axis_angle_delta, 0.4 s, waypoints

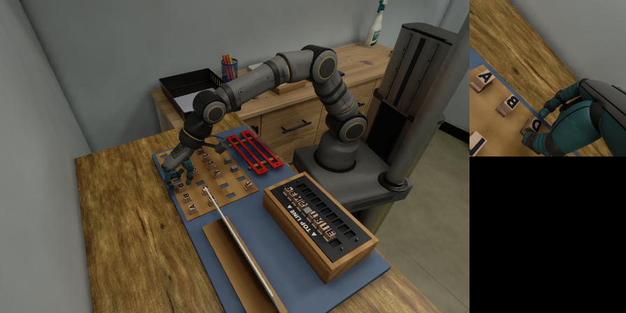R 617 106 46, 0 0 -100, 98 22 0, 10, tips 19 20 105, 18 58 105, 4 28 69. Base. Camera 601 609 550, -19 -73 -65, -96 27 -1

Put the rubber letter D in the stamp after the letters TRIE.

position: 0.0 0.0 -0.7; rotation: -0.08 -0.09 -0.99 0.3; gripper: 1.0; thumb: 0.0 0.0 0.0; index: 0.0 0.0 0.0; middle: 0.0 0.0 0.0
base: 0.0 0.0 0.0
